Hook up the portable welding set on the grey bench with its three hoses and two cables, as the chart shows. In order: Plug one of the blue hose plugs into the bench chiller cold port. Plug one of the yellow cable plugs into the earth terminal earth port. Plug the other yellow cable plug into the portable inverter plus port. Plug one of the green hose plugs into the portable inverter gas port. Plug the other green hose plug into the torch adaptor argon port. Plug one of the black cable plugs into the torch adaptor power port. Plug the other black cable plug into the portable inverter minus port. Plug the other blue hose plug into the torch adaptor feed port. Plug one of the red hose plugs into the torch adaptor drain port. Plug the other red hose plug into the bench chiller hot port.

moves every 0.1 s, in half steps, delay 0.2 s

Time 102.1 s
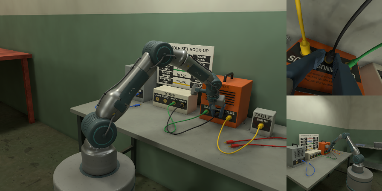C517 R609619572527586543415500553033e514523501

R407446503500508502500
R397466527500510502500
R393488550500510502500
R395496558500510502500
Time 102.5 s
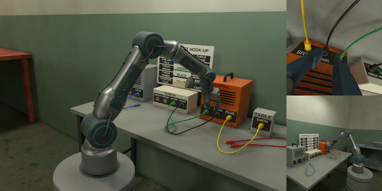C517 R594608570528586543417499556033e500513497

R396500562501510504500
R396500562503510504500
R397500560502510502500
R397500560502510502500
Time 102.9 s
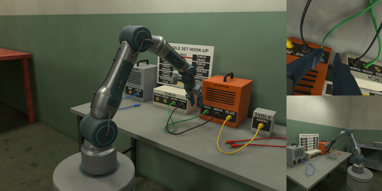C517 R571608583530586541422497563033e489509500

R395500560503510504500
R396500562503510504500
R397500560502510502500
R398500562502510502500
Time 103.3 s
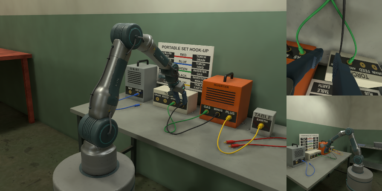C517 R554609594532586540427496568033e481508503

R397500560503512504500
R397500560503512504500
R397500560503510504500
R397502560502510502500
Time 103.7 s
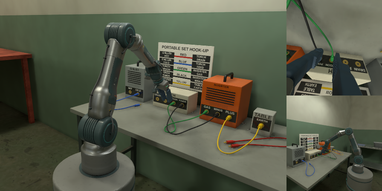C517 R533609606534586538432495574033e474508508

R399502559504510501500
R400502561504510501500
R399502559505510503500
R399504559503510504500
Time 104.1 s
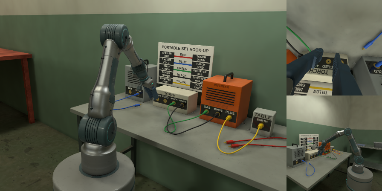C517 R513610619537585537438493578033e468510515

R401506559502510502500
R407512560502510502500
R427526554502508502500
R453538543502506502500
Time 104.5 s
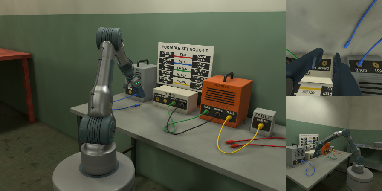C517 R491612633539585535445491583033e460516525

R483538528
R501530514
R507516505
R504506499
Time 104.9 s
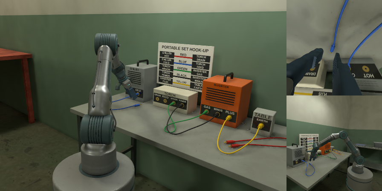C517 R485619640540585534448490585033e458521533

hold
hold
hold
hold
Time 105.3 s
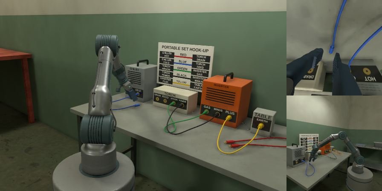C517 R485620640539585534448490585033e458522534

hold
R503496495
hold
hold
R502498498
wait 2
R507506503500500500495
R514518510
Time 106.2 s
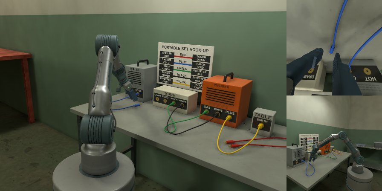C517 R486620640539585534448490585033e459521534

R521532516
R524538520502502500500
R523538516
R518538511
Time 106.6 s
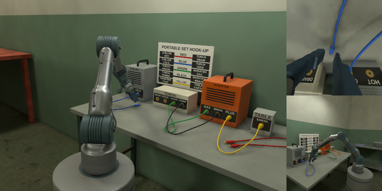C517 R488625643539585534448490585028e460525538

R509530506
R505520503
R502508500
hold
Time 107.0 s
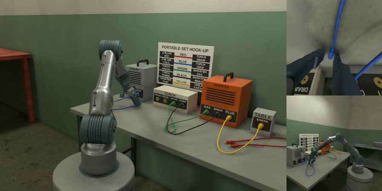C517 R491633646540585534448490585028e461529542

hold
hold
R502498498500500500472
hold
hold
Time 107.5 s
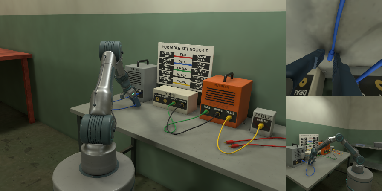C517 R492633646540585534448490585028e461529542

hold
hold
hold
hold
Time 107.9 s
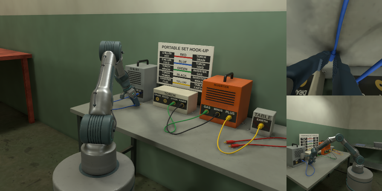C517 R492633646540585534448490585012e461529542

hold
R502478498
R503454495
R511422492500496500500
R521404484498492500500
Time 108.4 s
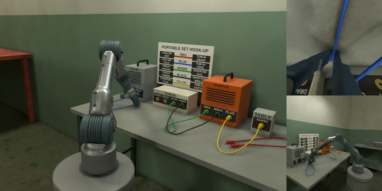C517 R492628645540585535448490585012e461528541

R542400472498488498500
R557412459498484498500
R574434448495480497500
R584454440493476495500
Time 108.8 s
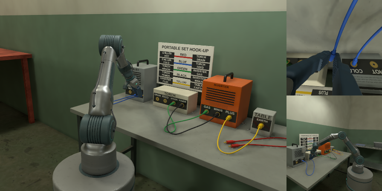C517 R501610640537585537440491579012e464519530

R592478436493474495500
R594498436495474495500
R590518438495476495500
R584532448495478495500
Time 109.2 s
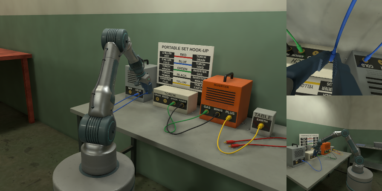C517 R516606629533585540428496569012e471513519

R563548468497486496500
R541556490497492496500
R519550503
R507532507
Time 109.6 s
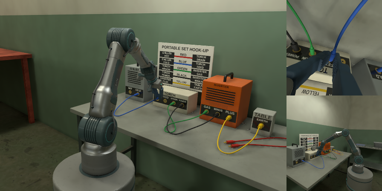C517 R530617622531586541420500560012e478514519

R502514502
R500506500
hold
hold
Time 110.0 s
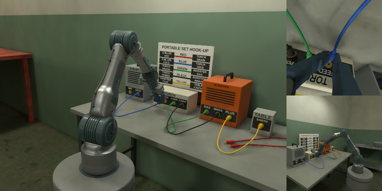C517 R531621623531586541420500560012e479516522

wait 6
R500498500
R503498504500498502500
R505496507
R507496507
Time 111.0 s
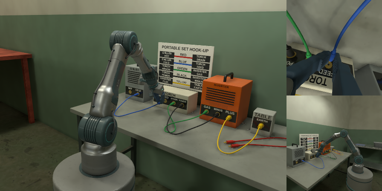C517 R531621624531586541420500560012e479516522

R505496507
R505496507500498500500
R505496507
R507498507
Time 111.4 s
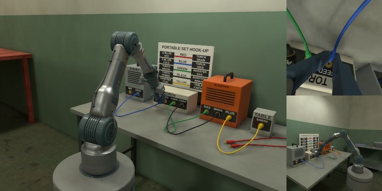C517 R532621625530586541420500560012e480517523

R507498507
R507498507
R507496505
R505496507
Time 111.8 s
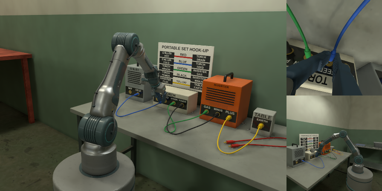C517 R534621627530586541419500559012e481519525

R505496507
R505498507
R506498509
R508498509
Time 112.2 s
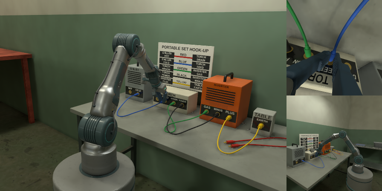C517 R535621629530586541419500559012e482520526

R508498511
R508498509
R508498511
R511498514
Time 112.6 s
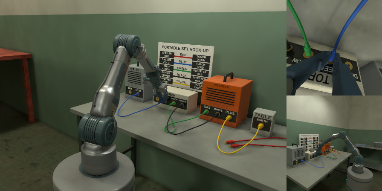C517 R536621630530586541419500559012e483521527

R511498514
hold
hold
R500496502
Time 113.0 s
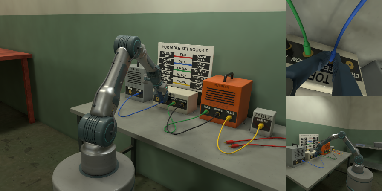C517 R537621631529587540420500559012e484522528

R497496494
R495498493
hold
hold
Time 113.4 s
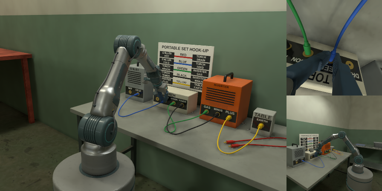C517 R537621631530586542419500559012e483521527

R497496496500500500516
R497494496
R494480489
R486464480
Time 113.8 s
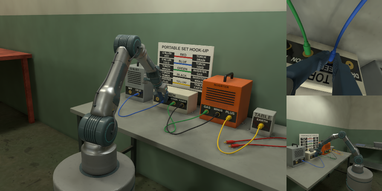C517 R537620631530586542419500559028e483521527

R473448464
R460440450
R457448443
R458464447
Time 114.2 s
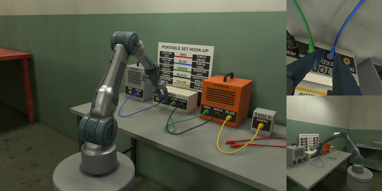C517 R532612625530586542419500559028e479514519

R466480460
R476488472
R489494484
hold
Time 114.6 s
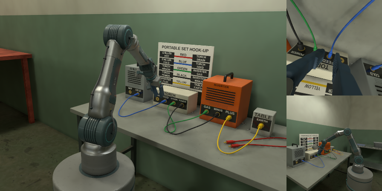C517 R525607616530586542419500559028e474509510

hold
hold
B499497500
B498488500
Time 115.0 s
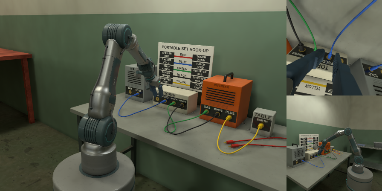C517 R525607615530586542419500559028e473509510

B495475500
R503496495 B493461500
B491450500
B489441500
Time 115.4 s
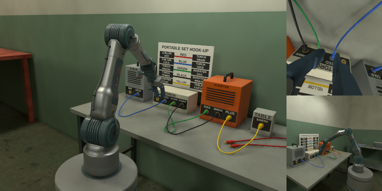C517 R533607608530586542419500559028e480509504

B488435500
B487433499
B488434499
B488438499
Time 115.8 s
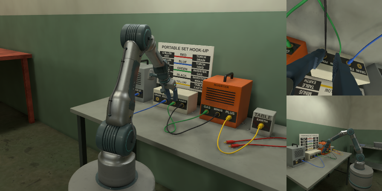C517 R554607592530586542419500559028e500509488

B490445500
B491456500
B494468500
B497482500
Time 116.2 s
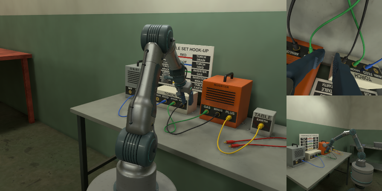C517 R570607580530586542419499559028e518509474

hold
hold
hold
hold
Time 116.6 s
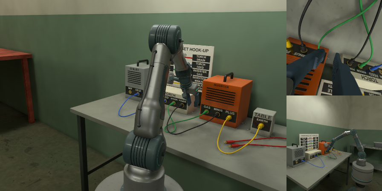C517 R573607577530586542419500559028e522509472

hold
hold
hold
R504498491500492500500
R512498486500484500500
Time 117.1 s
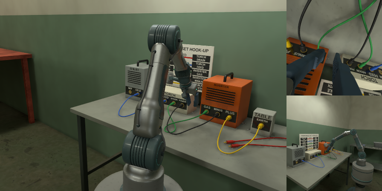C517 R573607577530586542419500559028e522509472

R520498476502472502500
R525500471502464502500
R528500466500460502500
R528500466500460502500
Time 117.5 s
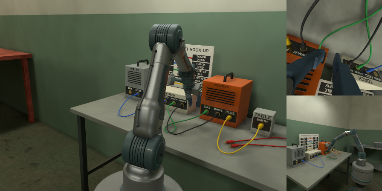C517 R577607572520586548409499541028e524508468

R528500466500458502500
R528500464500458502500
R528500464500458502500
R526500465500458502500
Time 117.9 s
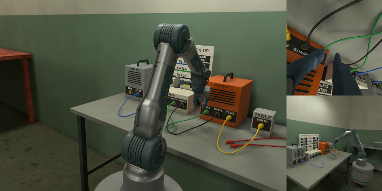C517 R583608566505586551401497514028e529508465

R526500465500458500500
R526500465498458500500
R528500464498458502500
R528500464498458502500
